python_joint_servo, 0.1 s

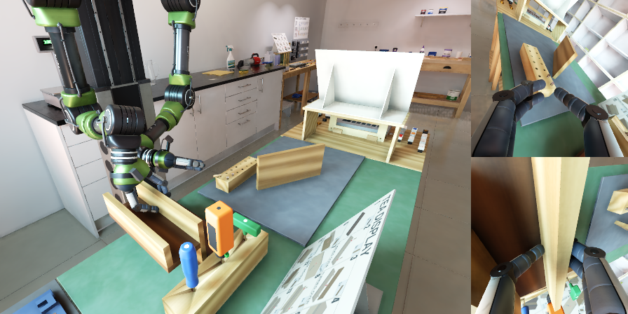R joints 7 -13 120 -18 -92 -91, 434 -245 115, 28 34 -90, 0 93 36, 12, tips 0 -15 145, 12 14 147, -12 14 147. L joints -75 6 68 -93 -94 -130, 368 -25 113, 59 75 -31, 78 -42 47, 14, tips 0 16 146, 12 -14 146, -12 -15 147. Torso joints 727. Base. Camera 932 -538 534, -55 70 -46, 79 61 -1
right.servo_j([0.115, -0.222, 2.095, -0.317, -1.600, -1.592])
right.gripper.move(0.012)
right.move_thumb(0.000, -0.015, 0.145)
right.move_index(0.012, 0.014, 0.147)
right.move_middle(-0.012, 0.014, 0.147)
left.servo_j([-1.314, 0.105, 1.187, -1.620, -1.639, -2.268])
left.gripper.move(0.014)
left.move_thumb(0.000, 0.016, 0.146)
left.move_index(0.012, -0.014, 0.146)
left.move_middle(-0.012, -0.015, 0.147)
torso.move(0.727)
base.move(0.000, 0.000, 0.000)

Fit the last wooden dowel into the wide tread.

right.servo_j([0.115, -0.221, 2.093, -0.315, -1.599, -1.591])
right.gripper.move(0.000)
right.move_thumb(0.000, -0.010, 0.144)
right.move_index(0.012, 0.009, 0.145)
right.move_middle(-0.012, 0.010, 0.146)
left.servo_j([-1.308, 0.111, 1.154, -1.619, -1.634, -2.240])
left.gripper.move(0.013)
left.move_index(0.012, -0.014, 0.147)
